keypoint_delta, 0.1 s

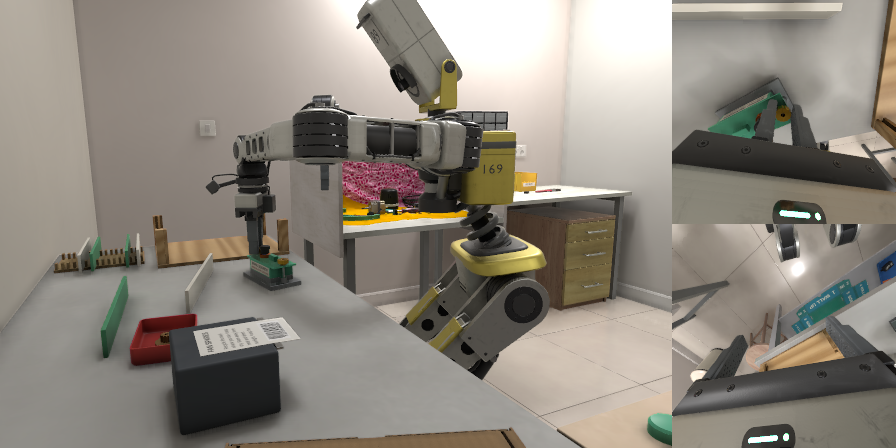R -32 108 1296, 0 100 0, 0 0 -100, 110. L -179 216 993, 0 100 1, 12 -1 99, 21. Base. Camera 1022, 0 17 99, 100 2 0

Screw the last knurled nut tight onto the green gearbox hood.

R500500500 L501500502506500476495500523 B500500500
